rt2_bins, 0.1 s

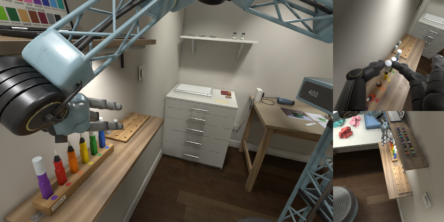R 889 4 195, 18 -81 -56, -97 -25 4, 16, tips 0 -22 176, 30 116 165, 0 18 178, -30 115 164. Base. Camera 644 451 443, -3 -91 -41, -100 0 7

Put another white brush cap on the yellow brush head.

0 128 128 125 128 128 128 253 128 128 128 128 128 128 128 128 128 128 128 128 128 128 128
